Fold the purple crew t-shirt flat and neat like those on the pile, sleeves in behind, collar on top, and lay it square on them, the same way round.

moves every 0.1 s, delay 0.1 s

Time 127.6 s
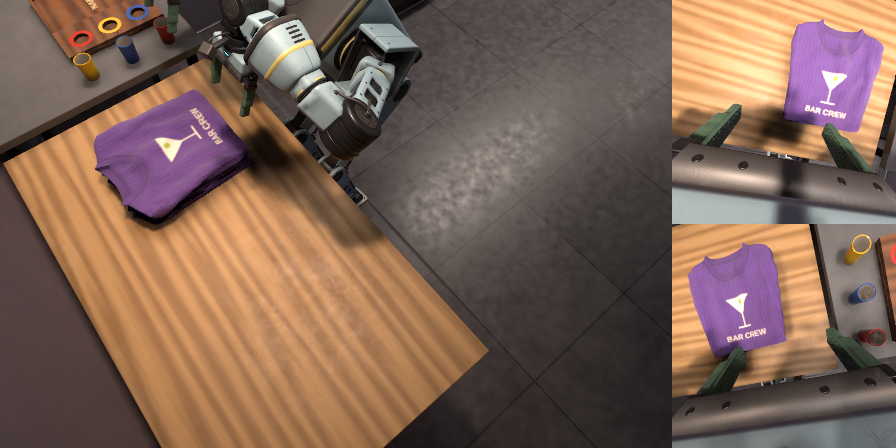C564 R390696492470593477439500580110e371676567 L439696428471593477439500579110e505679393

hold
hold
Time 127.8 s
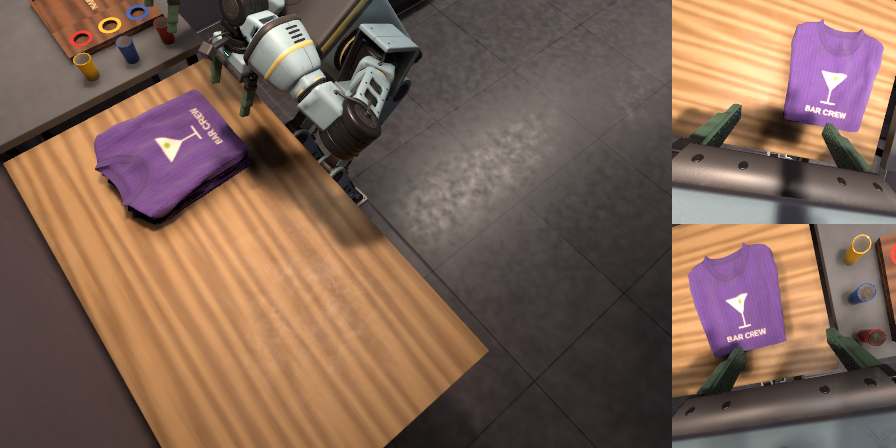C564 R390696492470593477439500580110e371676567 L439696428471593477439500579110e505679393

done
